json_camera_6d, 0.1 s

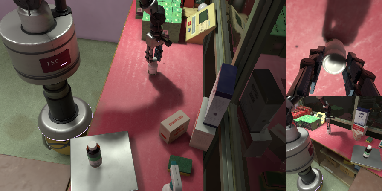R 55 -198 1410, -4 66 75, -81 42 -42, 42. Camera 1031, 4 -66 -75
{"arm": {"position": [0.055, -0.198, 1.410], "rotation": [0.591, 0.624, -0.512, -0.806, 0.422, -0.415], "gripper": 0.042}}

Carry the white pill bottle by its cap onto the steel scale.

{"arm": {"position": [0.055, -0.200, 1.407], "rotation": [0.591, 0.623, -0.513, -0.806, 0.423, -0.414], "gripper": 0.032}}
